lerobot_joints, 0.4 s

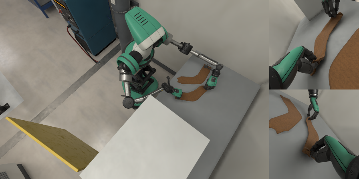R joints 62 46 -63 120 40 -61 36, 512 -44 842, 13 8 -99, 82 54 15, 0, tips 16 44 122, 22 55 126, 5 53 126, -13 47 122, -28 49 109. L joints 77 23 -40 40 84 -80 -71, 674 198 829, 2 -7 -100, -28 96 -7, 0, tips 17 -42 122, 22 -56 125, 4 -56 125, -13 -51 122, -28 -53 109. Torso joints 190. Base. Camera 539 -602 1993, -30 28 -91, 76 65 -5
{"right_j1.pos": 62.4, "right_j2.pos": 46.2, "right_j3.pos": -63.2, "right_j4.pos": 119.5, "right_j5.pos": 40.4, "right_j6.pos": -61.0, "right_j7.pos": 36.2, "right_grip.pos": 0, "right_thumb_x.pos": 16.4, "right_thumb_y.pos": 44.1, "right_thumb_z.pos": 122.3, "right_index_x.pos": 22.2, "right_index_y.pos": 55.4, "right_index_z.pos": 126.2, "right_middle_x.pos": 5.1, "right_middle_y.pos": 53.1, "right_middle_z.pos": 125.8, "right_ring_x.pos": -12.8, "right_ring_y.pos": 47.0, "right_ring_z.pos": 122.0, "right_little_x.pos": -27.7, "right_little_y.pos": 48.7, "right_little_z.pos": 109.4, "left_j1.pos": 76.5, "left_j2.pos": 23.4, "left_j3.pos": -40.2, "left_j4.pos": 40.1, "left_j5.pos": 84.1, "left_j6.pos": -80.4, "left_j7.pos": -70.6, "left_grip.pos": 0, "left_thumb_x.pos": 16.9, "left_thumb_y.pos": -41.8, "left_thumb_z.pos": 122.4, "left_index_x.pos": 22.5, "left_index_y.pos": -56.5, "left_index_z.pos": 125.5, "left_middle_x.pos": 3.6, "left_middle_y.pos": -56.1, "left_middle_z.pos": 124.8, "left_ring_x.pos": -12.7, "left_ring_y.pos": -50.9, "left_ring_z.pos": 122.1, "left_little_x.pos": -27.9, "left_little_y.pos": -53.0, "left_little_z.pos": 108.9, "t1.pos": 190.2, "forward.pos": 0.0, "left.pos": 0.0, "turn_left.pos": 0.0}

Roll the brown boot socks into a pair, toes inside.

{"right_j1.pos": 67.2, "right_j2.pos": 35.9, "right_j3.pos": -63.7, "right_j4.pos": 114.1, "right_j5.pos": 41.6, "right_j6.pos": -65.2, "right_j7.pos": 34.6, "right_grip.pos": 0, "right_thumb_x.pos": 21.3, "right_thumb_y.pos": 80.1, "right_thumb_z.pos": 99.0, "right_index_x.pos": 18.7, "right_index_y.pos": 28.5, "right_index_z.pos": 112.2, "right_middle_x.pos": 5.4, "right_middle_y.pos": 39.0, "right_middle_z.pos": 118.3, "right_ring_x.pos": -12.8, "right_ring_y.pos": 47.6, "right_ring_z.pos": 122.0, "right_little_x.pos": -27.7, "right_little_y.pos": 49.3, "right_little_z.pos": 109.4, "left_j1.pos": 72.0, "left_j2.pos": 33.0, "left_j3.pos": -33.9, "left_j4.pos": 50.4, "left_j5.pos": 87.9, "left_j6.pos": -81.5, "left_j7.pos": -66.0, "left_grip.pos": 0, "left_thumb_x.pos": 21.8, "left_thumb_y.pos": -79.6, "left_thumb_z.pos": 99.3, "left_index_x.pos": 19.0, "left_index_y.pos": -31.4, "left_index_z.pos": 113.3, "left_middle_x.pos": 5.0, "left_middle_y.pos": -42.9, "left_middle_z.pos": 118.7, "left_ring_x.pos": -12.7, "left_ring_y.pos": -50.0, "left_ring_z.pos": 121.1, "left_little_x.pos": -28.0, "left_little_y.pos": -51.5, "left_little_z.pos": 108.9, "t1.pos": 190.3, "forward.pos": 0.2, "left.pos": 0.2, "turn_left.pos": 0.0}
